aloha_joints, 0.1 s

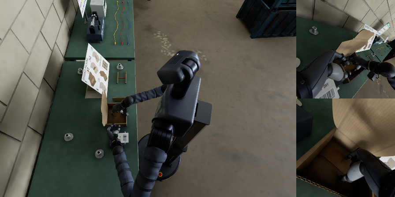R joints 6 15 -40 97 2 -56 23, 450 -48 18, 0 1 -100, 93 36 0, 42, tips 15 9 126, 15 88 127, 6 44 69, -10 41 61, -21 40 55. L joints 1 59 -47 118 44 -9 79, 377 103 168, -4 -91 -41, -98 -4 19, 20, tips 15 -29 125, 24 -64 125, 7 -64 125, -10 -40 66, -21 -39 60. Torso joints 923. Base. Camera 98 477 1284, 10 -51 -85, -95 -30 7
[0.014, 1.027, -0.818, 2.068, 0.765, -0.163, 1.372, 0.21, 0.015, -0.029, 0.125, 0.024, -0.064, 0.125, 0.007, -0.064, 0.125, -0.010, -0.040, 0.066, -0.021, -0.039, 0.060, 0.100, 0.257, -0.690, 1.684, 0.035, -0.986, 0.394, 0.44, 0.015, 0.009, 0.126, 0.015, 0.088, 0.127, 0.006, 0.044, 0.069, -0.010, 0.041, 0.061, -0.021, 0.040, 0.055, 0.923, 0.000, 0.000, 0.000]

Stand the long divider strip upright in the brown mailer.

[0.014, 1.026, -0.816, 2.070, 0.764, -0.166, 1.372, 0.20, 0.015, -0.029, 0.125, 0.024, -0.064, 0.125, 0.007, -0.064, 0.125, -0.010, -0.040, 0.066, -0.021, -0.039, 0.060, 0.087, 0.262, -0.690, 1.683, 0.029, -0.973, 0.398, 0.45, 0.015, 0.007, 0.127, 0.015, 0.086, 0.127, 0.006, 0.044, 0.066, -0.010, 0.042, 0.058, -0.021, 0.040, 0.054, 0.923, 0.000, 0.000, 0.000]
